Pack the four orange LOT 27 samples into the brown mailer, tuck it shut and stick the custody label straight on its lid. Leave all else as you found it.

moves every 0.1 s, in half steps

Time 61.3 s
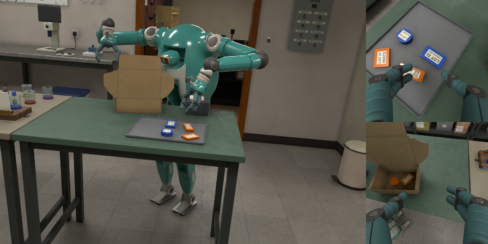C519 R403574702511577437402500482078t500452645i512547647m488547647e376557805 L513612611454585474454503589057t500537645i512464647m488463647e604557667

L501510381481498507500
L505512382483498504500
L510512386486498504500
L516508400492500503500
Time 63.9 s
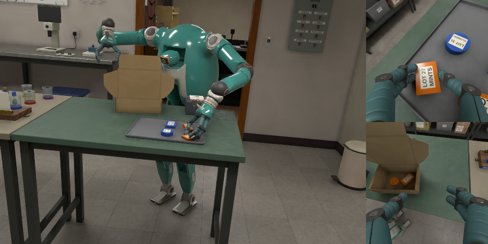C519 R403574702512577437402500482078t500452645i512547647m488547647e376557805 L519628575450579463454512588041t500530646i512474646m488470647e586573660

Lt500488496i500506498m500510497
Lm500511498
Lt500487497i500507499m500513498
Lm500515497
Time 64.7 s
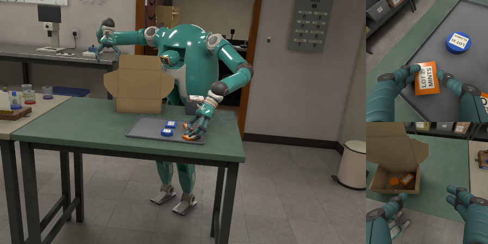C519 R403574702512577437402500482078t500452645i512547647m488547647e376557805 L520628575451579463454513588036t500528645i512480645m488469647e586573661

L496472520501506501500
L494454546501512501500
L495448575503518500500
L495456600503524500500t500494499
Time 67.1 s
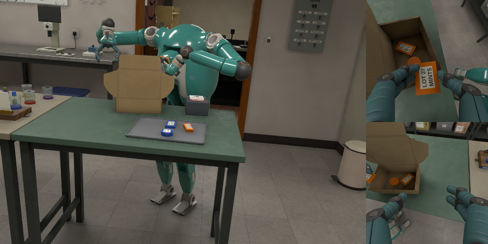C519 R403574702511577437402500482078t500452645i512547647m488547647e376557805 L474603682442580512522502597038t500529646i512478646m488470647e580572658

L427574465485470505500t500490497i500503499m500512497
L447574469489476504500t500489497i500503499m500514497
L465564477492484503500t500488497i500504499m500515497
L482550484495490503500t500488497m500516496
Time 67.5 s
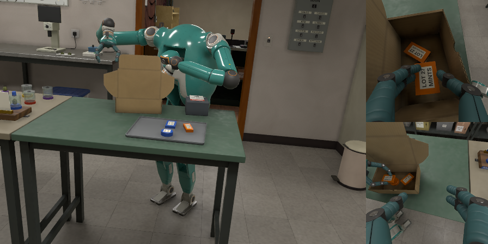C519 R403574702511577437402500482078t500452645i512547647m488547647e376557805 L462617675439579495506510599035t500528645i512481645m488470647e569584660

L494536492499494501500t500487496i500503499
L498528496499496501500t500490497i500501500m500515496
L497524497t500494499i500496501m500512498
L499518499t500496500m500511498
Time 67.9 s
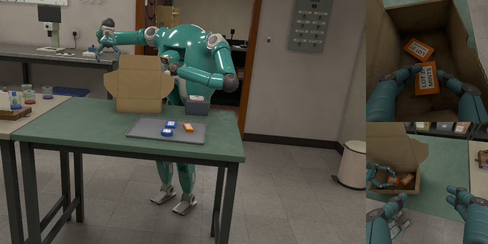C519 R403574702512577437402500482078t500452645i512547647m488547647e376557805 L460624674439579492502512599034t500527645i512482645m488469647e569589663

L500510497500498500500t500495499i500496501
Lt500493498i500499500m500512497
Lt500491498i500501500m500513497
Lt500490497i500502499m500514497
Lt500489497i500503499m500515497
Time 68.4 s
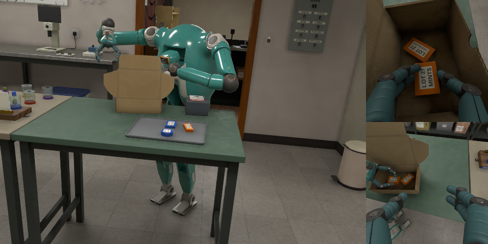C519 R403574702512577437402500482078t500452645i512547647m488547647e376557805 L460624674438578491502512599035t500527645i512481645m488470647e569589663

Lt500491498m500512498
L501504499t500497500i500500501m500504500
L501502499t500501500i500497501m500499500
L501500499t500503500i500496501m500498500
L501496499t500504500i500495500m500497500
L500490500t500504500i500494500m500496500
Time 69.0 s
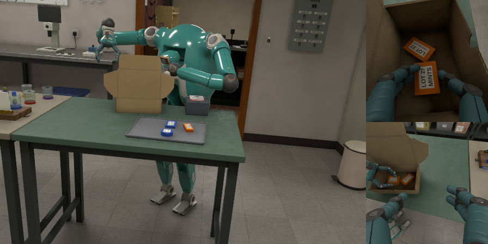C519 R403574701512577437402500482078t500452645i512547647m488547647e376557805 L460624674439579492501512599041t500531645i512478645m488467647e569589663

L503482503501500499500t500506500i500488501m500495500
L515464508505498497500m500498500
L529444512511496494500t500498500i500497501m500505499
L552430522518494489500
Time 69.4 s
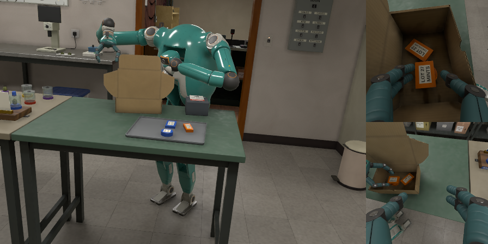C519 R403574702512577437402500482078t500452645i512547647m488547647e376557805 L464617675441580494500508600052t500535645i512468646m488465647e569585661

L571426531523492486500m500505500
L588434530527488481500t500497500i500503500m500502500
L599448524530486478500t500499500i500501500m500502500
L607464506528480477500m500501500
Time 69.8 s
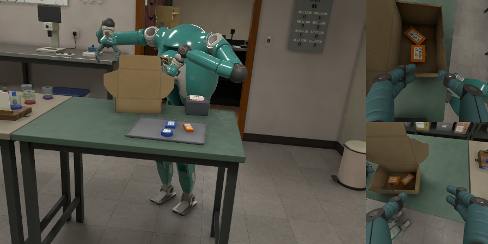C519 R403574702512577437402500482078t500452645i512547647m488547647e376557805 L479604681449586503493492599044t500531646i512471647m488469647e580573658

L605482484524476479500i500499500
L594502455516472485500
L579518429506468490500
L561530410498464493500e570472538
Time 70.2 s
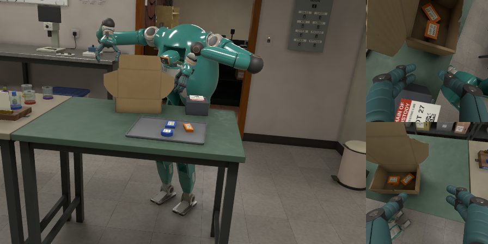C519 R403574702512577437402500482078t500452645i512547647m488547647e376557805 L502602673459591506470480593044t500531646i512470647m488470647e599561664

L546534397491462498500
L533532390486458498500
L524526388483454498500
L513520389479448497500
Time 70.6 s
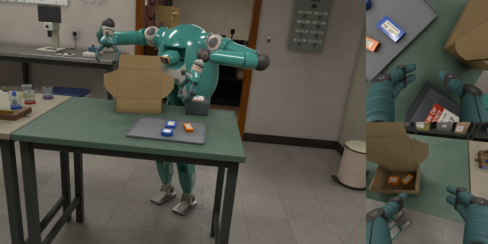C519 R403574702512577437402500482078t500452645i512547647m488547647e376557805 L510609649462592487442488581044t500531646i512470647m488470647e606559669

L507516389478444494500
L502512392478440491500
L498512394480438490500
L499514398484438488500
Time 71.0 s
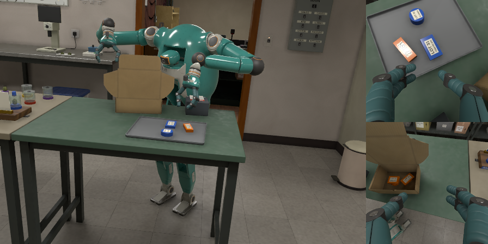C519 R403574702511577437402500482078t500452645i512547647m488547647e376557805 L512612625479589460413501550044t500531646i512470647m488470647e597566664

L502514401488440487500
L510512410489444488500
L515508423492452491500
L514504448497466495500
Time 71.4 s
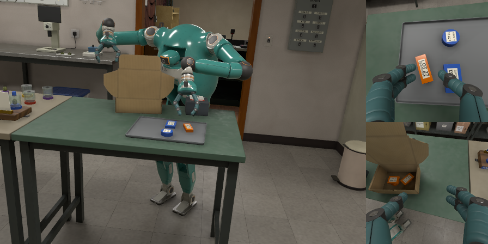C519 R403574701511577437402500482078t500452645i512547647m488547647e376557805 L515614605504587451401511511044t500531646i512470647m488470647e583571659

L508500470498480496500
L505500488
L500500497500498500500
hold
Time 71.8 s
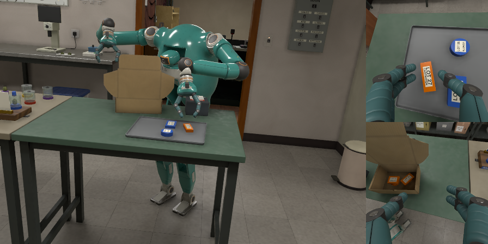C519 R403574702511577437402500482078t500452645i512547647m488547647e376557805 L516614602510587451401513502044t500531646i512470647m488470647e579571658

hold
L500500500
L500504500
L503522500
L504542501
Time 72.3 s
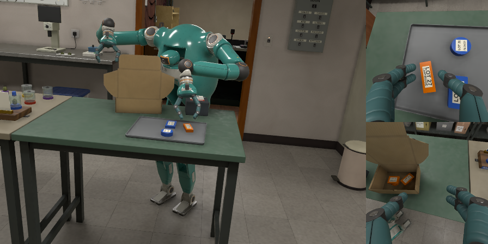C519 R403574702512577437402500482078t500452645i512547647m488547647e376557805 L516616601510587451401513502044t500531646i512470647m488470647e580572658

L507556501
L507558501
L503546503
L500526500
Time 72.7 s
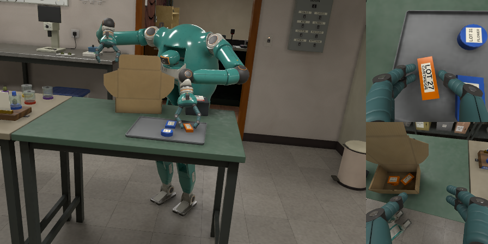C519 R403574702512577437402500482078t500452645i512547647m488547647e376557805 L517628602510587451401513502044t500531646i512470647m488470647e580576660

L500510500
hold
hold
Lt500502501
Lt500497501i500504500m500504500
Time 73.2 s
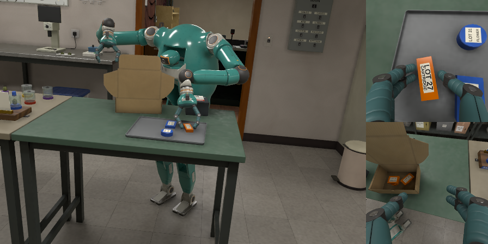C519 R403574702512577437402500482078t500452645i512547647m488547647e376557805 L517628602509587451401512502043t500530645i512470647m488470647e580577660

L501504501t500489500i500512500m500512500
L503502500t500489500i500512500m500512500
Lt500497500i500502500m500502500
Lt500495498i500503498m500503498
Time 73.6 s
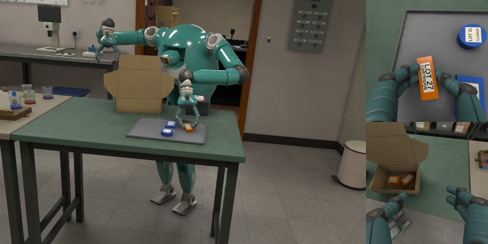C519 R403574702512577437402500482078t500452645i512547647m488547647e376557805 L517628602510587451401512502029t500524646i512478647m488477647e580577660

Lt500489496i500507497m500507497
Lt500487495i500509497m500510497
hold
Lt500490497m500508498
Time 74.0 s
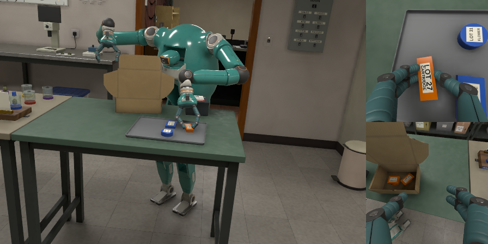C519 R403574702512577437402500482078t500452645i512547647m488547647e376557805 L517628602510587451401513502027t500521645i512478646m488478646e580577660

Lt500493498i500507498m500507498
hold
L499498501
L498488506500502500500
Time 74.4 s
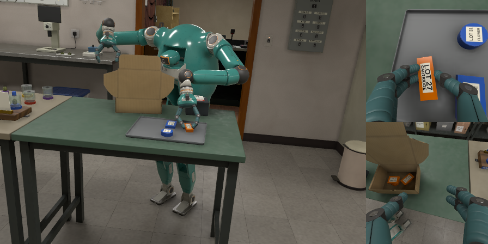C519 R403574702512577437402500482078t500452645i512547647m488547647e376557805 L517628602510587451401513502027t500522645i512478646m488477646e580577660

L498472514502508504500
L495456536506522508500e539482508
L493450563509534511500
L490456587514544515500t500492498m500508498
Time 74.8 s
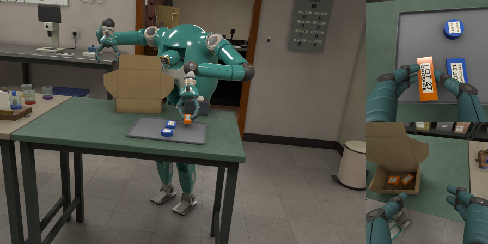C519 R403574702512577437402500482078t500452645i512547647m488547647e376557805 L515619612496589455402506521027t500522645i512478646m488477646e587573661

L492464603519550517500t500491497i500508498m500509498
L496470611522550514500t500489497i500509498m500510498
L494472612523546513500m500510497
L490472614525540511500t500488496i500510497
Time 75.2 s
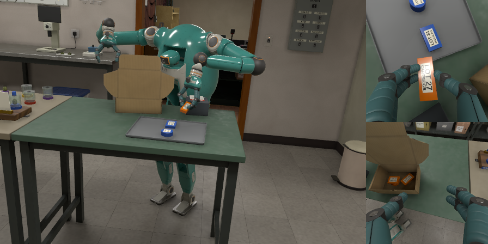C519 R403574702512577437402500482078t500452645i512547647m488547647e376557805 L514612636474593474416491553024t500521645i512482646m488477647e601565666

L486470613523536510500i500509497m500511496
L476470609520530507500t500488496i500502500m500515496
L464472607516526506500
L450476602512524508500i500498501m500516495
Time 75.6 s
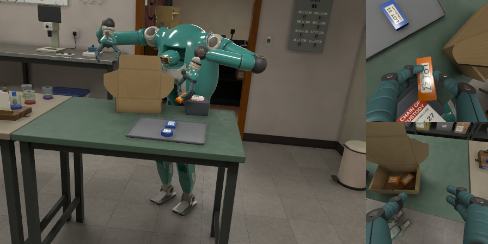C519 R403574702512577437402500482078t500452645i512547647m488547647e376557805 L508607657466594491428480566021t500519644i512486644m488476647e603562667

L438482595507520507500t500492497i500497501m500516495
L424486583500516506500t500493498i500496501m500515495
L409490569496512504500t500494498
L397498550490506502500m500514496
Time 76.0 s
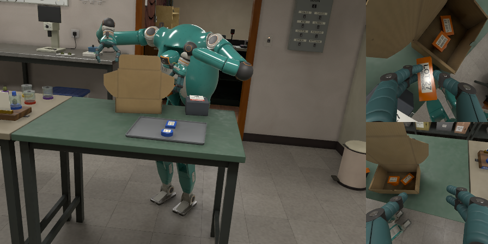C519 R403574702511577437402500482078t500452645i512547647m488547647e376557805 L490604677461592496438477575023t500520645i512484645m488476647e585571659

L388504530486502501500i500499501m500513496
L386510508480498498500
L386518493477494496500t500492498
L388528479474492493500t500491497i500501500m500514496
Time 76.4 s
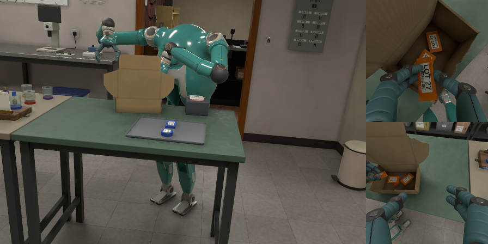C519 R403574702511577437402500482078t500452645i512547647m488547647e376557805 L465607678464591481436490576023t500520645i512483645m488476647e553576655

L390536470474490493500t500489496i500502500m500515495
L402544466474490493500m500516495
L414550467477490493500t500488496i500503500m500517495
L436550470483492495500
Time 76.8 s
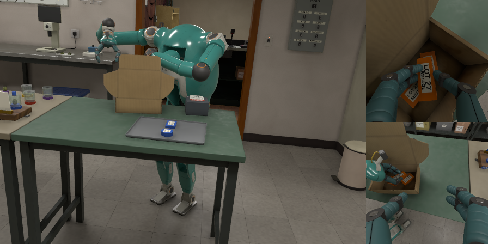C519 R403574702511577437402500482078t500452645i512547647m488547647e376557805 L447615671471589464431506572022t500520645i512484646m488476647e530576660

L456546477489494498500
L478538486493498499500
L488530492e492518512
L494524495499498499500t500490497i500499500m500516495
